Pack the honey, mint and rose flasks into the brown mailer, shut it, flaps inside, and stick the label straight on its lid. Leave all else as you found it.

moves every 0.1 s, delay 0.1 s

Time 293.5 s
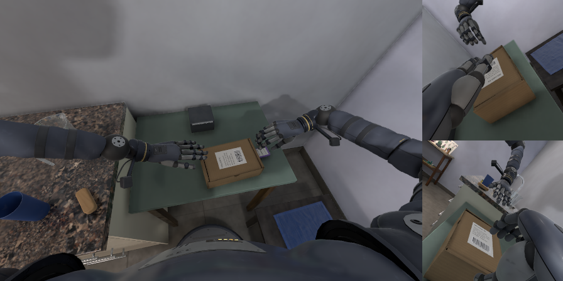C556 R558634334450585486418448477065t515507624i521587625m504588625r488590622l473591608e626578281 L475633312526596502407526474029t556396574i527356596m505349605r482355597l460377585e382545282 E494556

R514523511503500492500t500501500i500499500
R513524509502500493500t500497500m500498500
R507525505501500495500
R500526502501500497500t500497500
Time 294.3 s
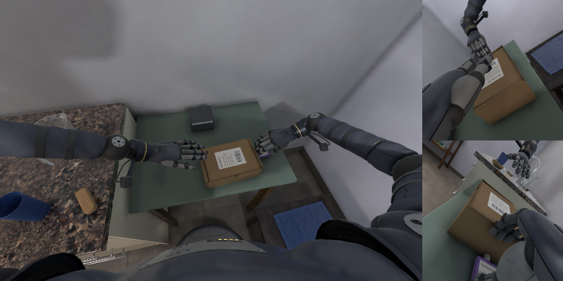C556 R561652338460591489412459475063t515507624i521587625m504585625r488587622l472589609e620585286 L475633312526596502407526474029t556396574i527356596m505349605r482355597l460377585e382545282 E494556

R484502495
R483501495
R483501495m501501501
R483501495
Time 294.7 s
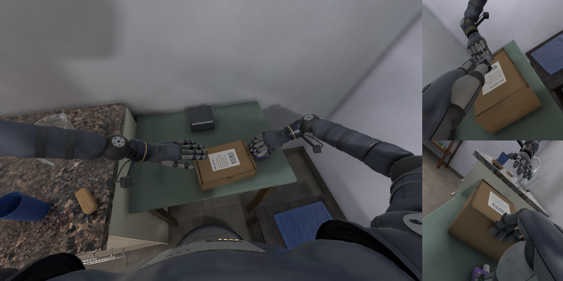C556 R555653336460591489412459475063t515507624i521587625m504585625r488587622l472589609e620586286 L475633312526596502407526474029t556396574i527356596m505349605r482355597l460377585e382545282 E494556

R483501495m501502500
R483501495
R485501496
R487500496m499499500
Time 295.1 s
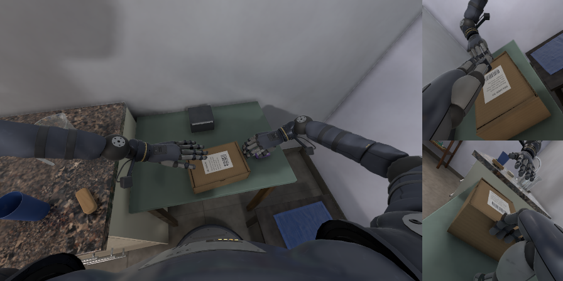C556 R548653334460591489412459475064t515507624i521587625m505588625r488587622l472589609e619587286 L475633312526596502407526474029t556396574i527356596m505349605r482355597l460377585e382545282 E494556

R493498498
R500496500
R506494502
R508494502
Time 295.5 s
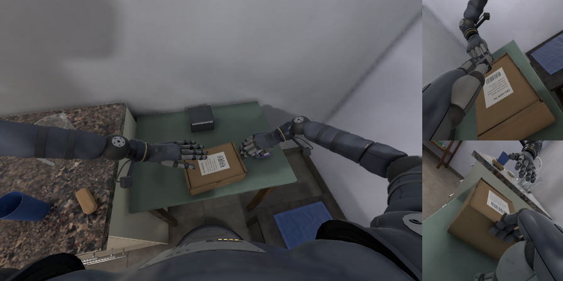C556 R546652334461591489412459475064t515507624i521587625m504587625r488587622l472589609e619587286 L475633312526596502407526474029t556396574i527356596m505349605r482355597l460377585e382545282 E494556

R506496501
R502498501
hold
hold
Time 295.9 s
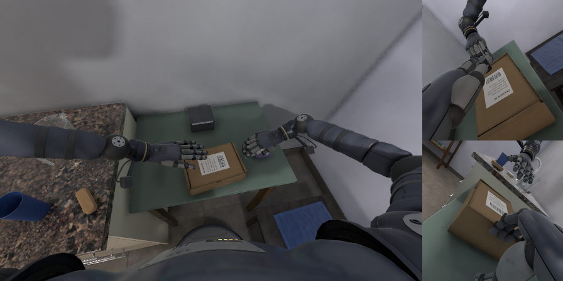C556 R548650334461591489412459475064t515507624i521587625m504587625r488587622l472589609e620586286 L475633312526596502407526474029t556396574i527356596m505349605r482355597l460377585e382545282 E494556

R501499499500503500500t500499500r500501500
R503499498500507500500
R506499496500512501500
R507498495501516502500
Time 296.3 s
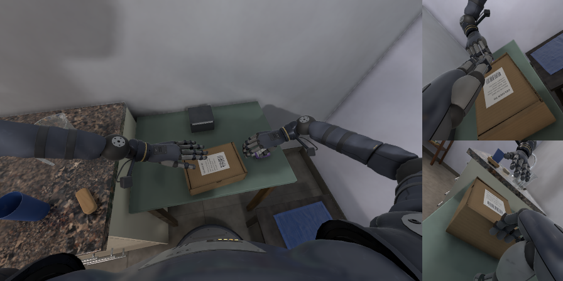C556 R548650334460591492411459482065t515507625i521587625m504587625r488588622l472589609e622585284 L475633312526596502407526474029t556396574i527356596m505349605r482355597l460377585e382545282 E494556

R507497495501519502500
R507497495500519501500
R507498495499518501500
R506498496499519501500
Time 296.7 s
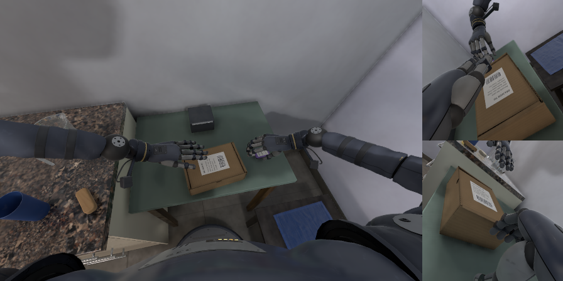C556 R551649332458590504410457507065t515507625i521587625m504587625r488588622l472589609e629580274 L475633312526596502407526474029t556396574i527356596m505349605r482355597l460377585e382545282 E494556

R506498496499519500500
R507498497499518499500
R507498498499518499500
R506498499498519499500
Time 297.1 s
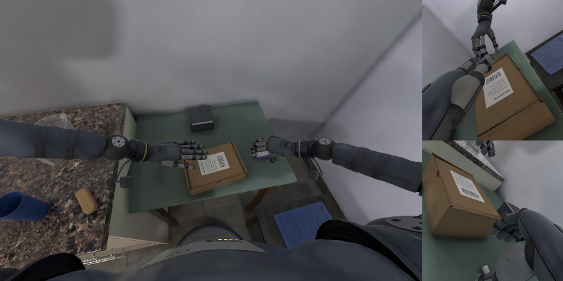C556 R554648331461591514415458533065t515507625i521587625m504587625r488588622l472589609e634574266 L475633312526596502407526474029t556396574i527356596m505349605r482355597l460377585e382545282 E494556

R505498501497518499500
R505499503497518498500
R505499506497518498500
R505499507496518498500
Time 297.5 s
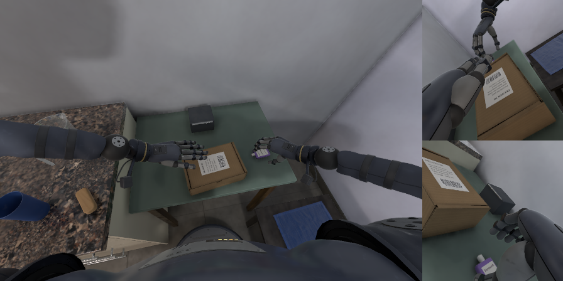C556 R557648332468593520427462557065t515507625i521587625m504587625r488588622l472589609e636570262 L475633312526596502407526474029t556396574i527356596m505349605r482355597l460377585e382545282 E494556

R504499510495517497500
R504500513495516496500e498493514
R504501516494516496500e497497514
R503503515492516496500e495500517
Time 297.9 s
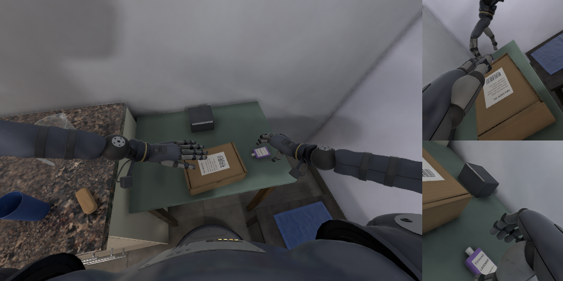C556 R559648337478595520443470577065t515507625i521587625m504587625r488588622l472589609e636566266 L475633312526596502407526474029t556396574i527356596m505349605r482355597l460377585e382545282 E494556

R502503517491515495500e493503519
R501505516489514494500
R500505513488513494500
R499505509488512495500
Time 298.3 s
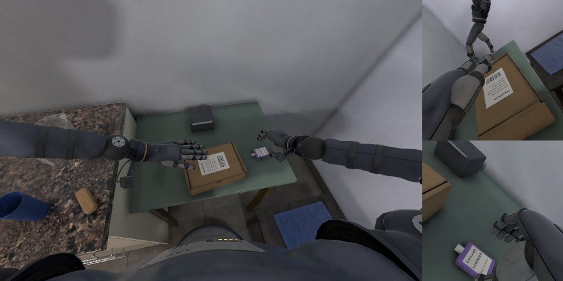C556 R561650344489599510460487591065t515507625i521587625m504587625r488588622l472589609e633567274 L475633312526596502407526474029t556396574i527356596m505349605r482355597l460377585e382545282 E494556

R499504506491509496500
R500503503495506497500
R500501500497503498500
R500500500
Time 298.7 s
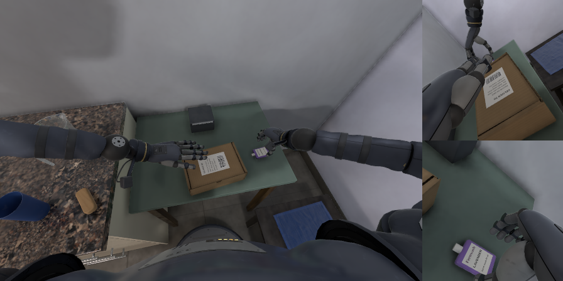C556 R561652346495600499471500596065t515507625i521587625m504587625r488588622l472589609e630569280 L475633312526596502407526474029t556396574i527356596m505349605r482355597l460377585e382545282 E494556

hold
hold
R500506500
R500513500
R500519500
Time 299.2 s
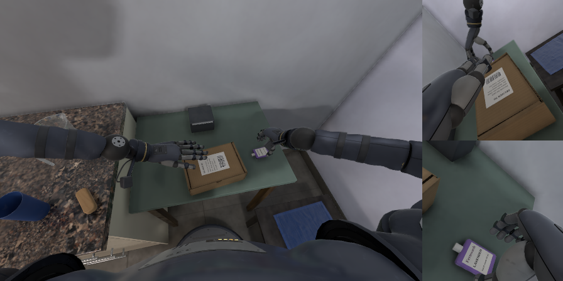C556 R561653346495600498472500596065t515507625i521587625m504587625r488588622l472589609e630570281 L475633312526596502407526474029t556396574i527356596m505349605r482355597l460377585e382545282 E494556

R500522500t500504500i500496500m500496500r500496500l500494500
R500519499i500495500m500495500r500495500
R500513499t500504500i500495500m500495500l500495500
R500506500t500504500i500495500m500495500r500495500l500494500
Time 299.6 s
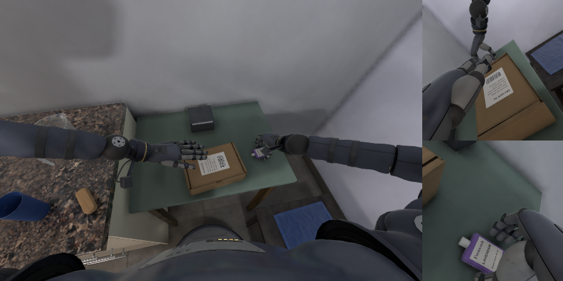C556 R561661346495600498471501596059t515509625i521583625m504583625r488585622l473584609e628574282 L475633312526596502407526474029t556396574i527356596m505349605r482355597l460377585e382545282 E494556

R500502500t500504500i500495500m500495500r500495500l500494500
Rt500504500i500495500m500495500r500495500l500494500
Rt500504500i500495500m500495500r500495500l500494500
Rt500499500i500495500m500495500r500495500l500494500
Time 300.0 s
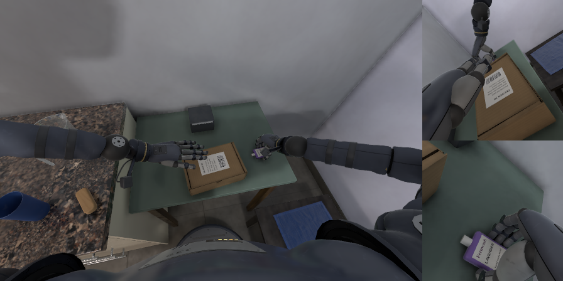C556 R561663346495600498471500596048t515514625i521577625m504577625r488579622l473577609e627575282 L475633312526596502407526474029t556396574i527356596m505349605r482355597l460377585e382545282 E494556

Rt500502500i500499500m500499500r500494500l500498500
Rt500509499i500498499
Rt501516498i500496499m500499499r500498499
R500499500t500516498i500494499m500497499r500498499
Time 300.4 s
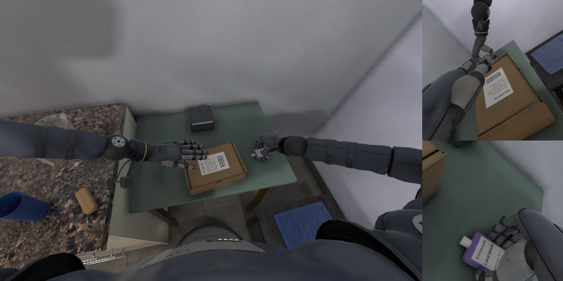C556 R561663346495600498471500596047t515513625i521575625m504575626r488574622l473572609e627575282 L475633312526596502407526474029t556396574i527356596m505349605r482355597l460377585e382545282 E494556

R499497500t500516498i500492499m500495499l500499500
R498494499i500491499
R493492498
R486493497t499515498l500499500
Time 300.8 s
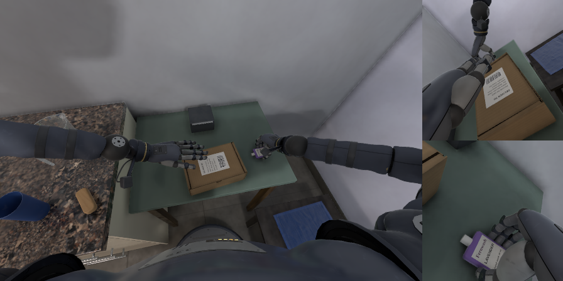C556 R560662346495600498471500596045t516515624i521575625m504575625r488574622l473572609e627575282 L475633312526596502407526474029t556396574i527356596m505349605r482355597l460377585e382545282 E494556

R479496495e494504508
R475499494500499500500e492507510
R476501495e491509509
R480503495t500512498i500494499m500496499r500498500e491510507
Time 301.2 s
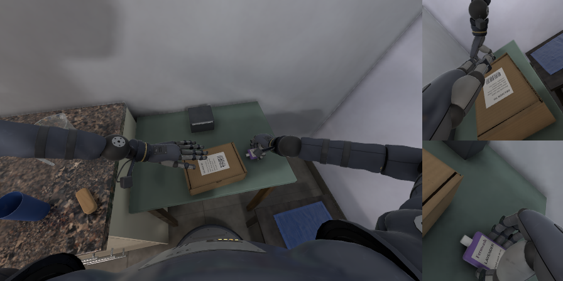C556 R552660344495600498471500596045t516515625i521575625m504575625r488574622l473571609e625576285 L475633312526596502407526474029t556396574i527356596m505349605r482355597l460377585e382545282 E494556

R488506497t500504500i500498500m500499500r500499500e494508504
R495508498t500499500i500501500m500501500r500501500l500501500e496506502
R499505499t500498500i500502500m500502500r500502500l500503500
Rt500497500i500503500m500504500r500504500l500504500
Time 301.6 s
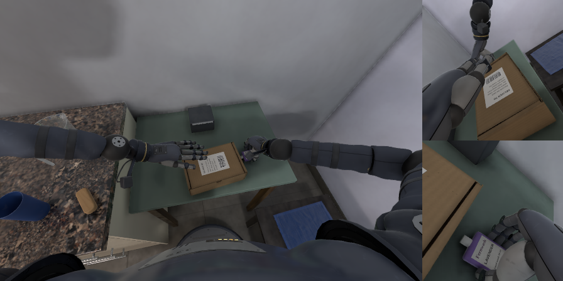C556 R547662342495600498471500596047t516514625i521576626m503575625r488575622l473571609e622580287 L475633312526596502407526474029t556396574i527356596m505349605r482355597l460377585e382545282 E494556

R500500500t500496500i500504500m500504500r500505500l500505500
Rt500495500i500508500m500508500r500509500l500513500
Rt500497500
Ri500504500
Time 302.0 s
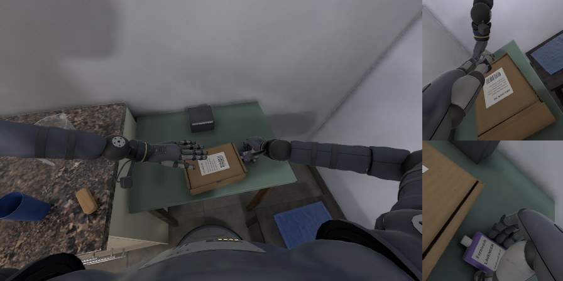C556 R546663342495600498471500596057t516509625i521581626m503581625r488581622l473580609e622581287 L475634312526596502407526474029t556396574i527356596m505349605r482355597l460377585e382545282 E494556

R500499500l500502500
R500494500
R501486500t499496500i500504500m501504500r500505500l500502500
R505477499t499488500i500513500m501513500r500513500l500509497
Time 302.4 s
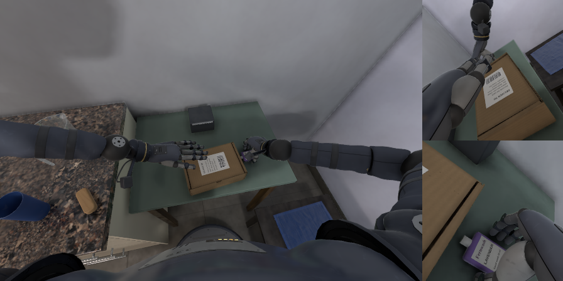C556 R546662342495600498471500596062t516508625i521585626m503585625r488585622l473587609e622580287 L475634312526596502407526474029t556396574i527356596m505349605r482355597l460377585e382545282 E494556

R509471497t500482499i500517500m500520500r500520500l500513495
R515468496t500485498l500512495
R520467495i500506499l499508496
R523467494i500504499
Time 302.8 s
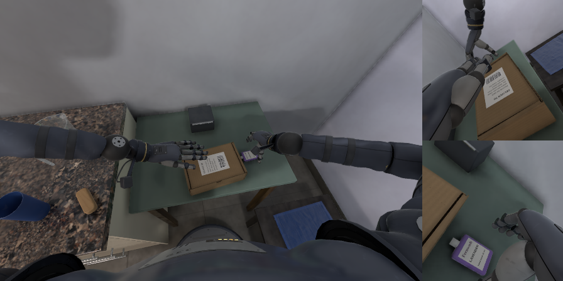C556 R550650341495600498471500596096t515491624i521602625m504604626r487605622l473600604e627573284 L475634312526596502407526474029t556396574i527356596m505349605r482355597l460377585e382545282 E494556

R522469494
R516477496
R510485498
R505493499
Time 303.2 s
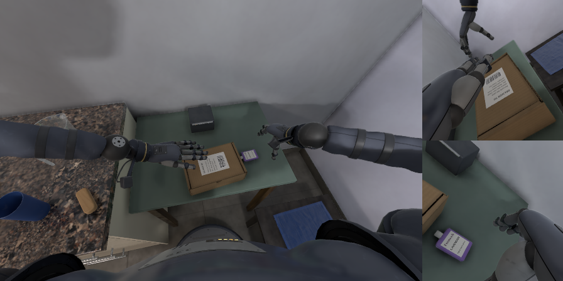C556 R559637339495600499471500596096t515488623i521606624m504606625r488607622l472604602e634563276 L475633312526596502407526474029t556396574i527356596m505349605r482355597l460377585e382545283 E494556

R502498500
hold
hold
R495500497500497500500
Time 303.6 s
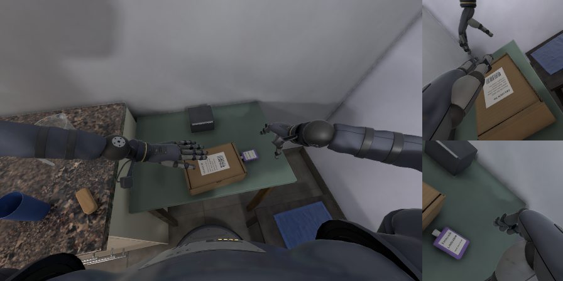C556 R561635339495600498471500596096t515488623i521606624m504606625r488607622l472604602e635562274 L475634312526596502407526474029t556396574i527356596m505349605r482355597l460377585e382545282 E494556

R490500493500492499500
R483500489499487498500
R477499487499484498500
R475499485499482498500
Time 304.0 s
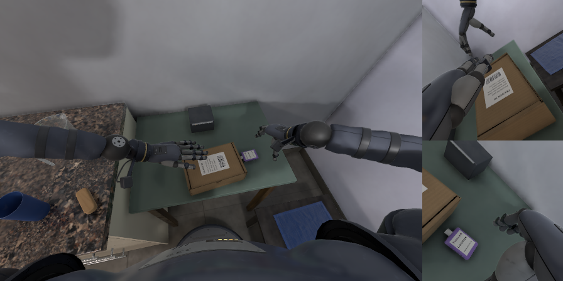C556 R555635335497600497457502590096t515488623i521606624m504606625r488607622l472604602e634563275 L475633312526596502407526474029t556396574i527356596m505349605r482355597l460377585e382545282 E494556

R475500484499482498500e494501513
R474500484499482498500
R475500484499481498500
R475500484499481497500
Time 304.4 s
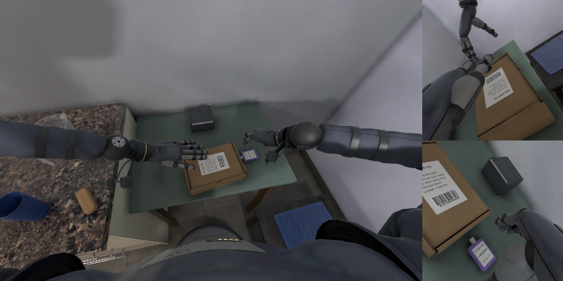C556 R544635328502600496434504575096t515488623i521606624m504606625r488607622l472604602e631564281 L475633312526596502407526474029t556396574i527356596m505349605r482355597l460377585e382545282 E494556

R475500485499482497500
R475501485499484498500
R476504486499486499500
R479509490499491499500
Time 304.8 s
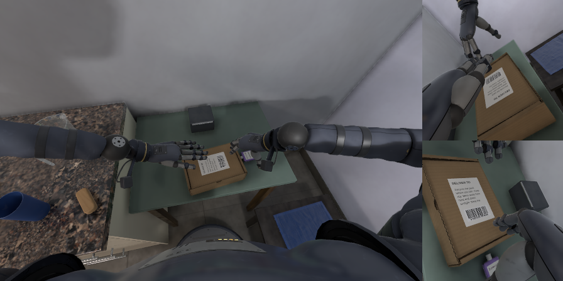C556 R534636321507600496417508555096t515488623i521606624m504606625r488607622l472604602e626566288 L475633312526596502407526474029t556396574i527356596m505349605r482355597l460377585e382545282 E494556

R483513493500496500500
R489514496
R495513498500500500500
R499510500
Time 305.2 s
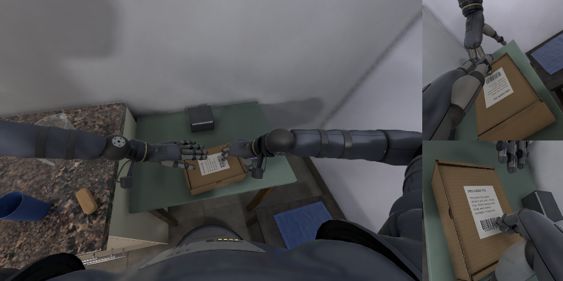C556 R527641319508600496414509550096t515488623i521606624m504606625r488607622l472604602e622571293 L475633312526596502407526474029t556396574i527356596m505349605r482355597l460377585e382545282 E494556

R500507500
hold
R501501500
R501497500m501502500
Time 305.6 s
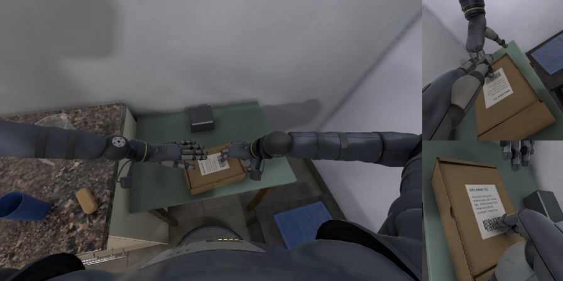C556 R527643319507600496414508550096t515488623i521606624m504605625r488607622l472604602e621573294 L475633312526596502407526474029t556396574i527356596m505349605r482355597l460377585e382545283 E494556

R502491500
R505483502e505487500
R511477503m500499500
R523474507
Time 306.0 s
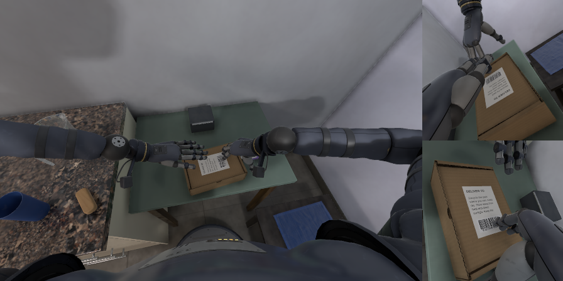C556 R529637319508600496414509550096t515488623i521606624m505607625r488607622l472604602e622570293 L475633312526596502407526474029t556396574i527356596m505349605r482355597l460377585e382545282 E494556

R533474510
R539475512
R541475512
R538477512
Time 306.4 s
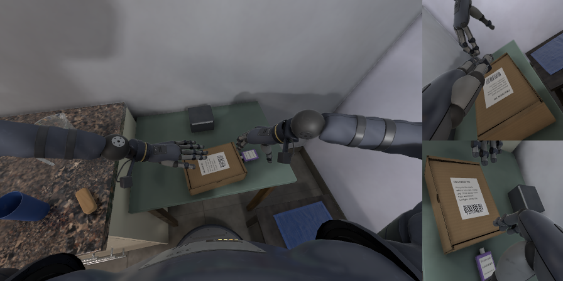C556 R543626324507600496414509550096t515488623i521606624m504606625r488607622l472604602e630560284 L475633312526596502407526474029t556396574i527356596m505349605r482355597l460377585e382545282 E494556

R532480510
R521487506
R511494503
R504498502
